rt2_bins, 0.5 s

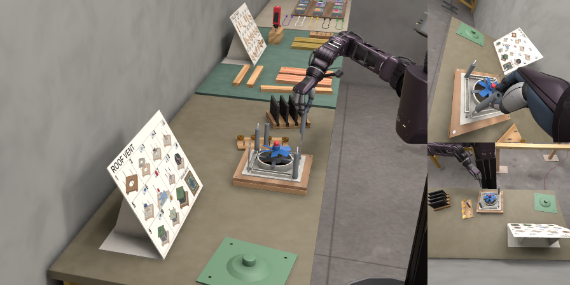R 424 -123 223, 1 10 -99, 80 60 7, 9, tips 14 27 105, 18 51 107, 3 48 105, -8 34 56, -18 33 50. Base. Camera 798 1691 951, -3 -90 -43, -100 2 2

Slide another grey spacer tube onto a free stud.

0 128 128 69 128 127 128 255 128 128 128 128 128 128 128 128 128 128 128 128 128 128 128 128 128 128
